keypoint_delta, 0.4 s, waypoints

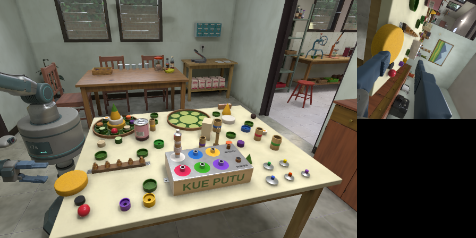R -584 565 641, 96 15 24, 12 -98 13, 59. Base. Camera 694, 1 45 89, 100 -1 0

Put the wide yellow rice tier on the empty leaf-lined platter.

R484605496511466509493464488 B500500500
